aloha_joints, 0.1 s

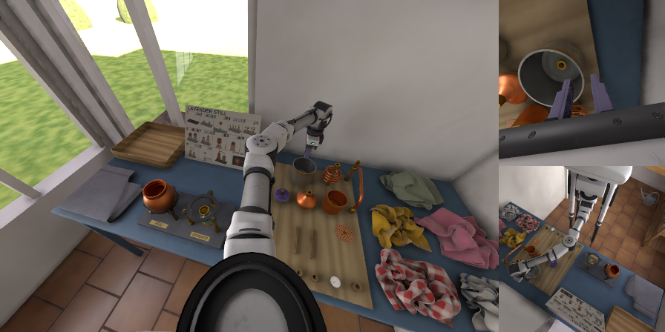R joints -2 87 90 51 -89 -90 56, 859 -265 140, -3 1 -100, 97 -25 -3, 26. Torso joints 673. Base. Camera 249 2 704, 68 2 -74, 3 -100 0
[-0.039, 1.521, 1.573, 0.883, -1.549, -1.564, 0.976, 0.24, 0.673, 0.000, 0.000, 0.000]

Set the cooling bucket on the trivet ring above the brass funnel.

[-0.041, 1.511, 1.576, 0.884, -1.543, -1.556, 0.977, 0.24, 0.673, 0.000, 0.000, 0.000]
